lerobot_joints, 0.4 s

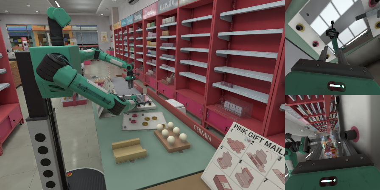R joints 51 -6 -91 57 10 11 -50, 563 337 86, 22 96 -16, 0 -17 -99, 74. L joints 97 72 -118 93 91 -68 -22, 549 521 157, 0 0 -100, -68 -73 0, 33. Torso joints 753. Base. Camera 371 -1176 618, 16 94 -30, 98 -18 -2
{"right_j1.pos": 50.7, "right_j2.pos": -6.2, "right_j3.pos": -91.1, "right_j4.pos": 57.2, "right_j5.pos": 9.7, "right_j6.pos": 11.3, "right_j7.pos": -49.8, "right_grip.pos": 67, "left_j1.pos": 97.0, "left_j2.pos": 71.5, "left_j3.pos": -117.6, "left_j4.pos": 93.1, "left_j5.pos": 91.1, "left_j6.pos": -68.5, "left_j7.pos": -21.9, "left_grip.pos": 30, "t1.pos": 752.9, "forward.pos": 0.0, "left.pos": 0.0, "turn_left.pos": 0.0}

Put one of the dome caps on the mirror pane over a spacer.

{"right_j1.pos": 50.4, "right_j2.pos": -3.9, "right_j3.pos": -90.8, "right_j4.pos": 60.0, "right_j5.pos": 9.4, "right_j6.pos": 10.7, "right_j7.pos": -49.9, "right_grip.pos": 67, "left_j1.pos": 96.9, "left_j2.pos": 71.5, "left_j3.pos": -117.6, "left_j4.pos": 93.1, "left_j5.pos": 91.1, "left_j6.pos": -68.4, "left_j7.pos": -21.9, "left_grip.pos": 30, "t1.pos": 752.9, "forward.pos": 0.0, "left.pos": 0.0, "turn_left.pos": 0.0}
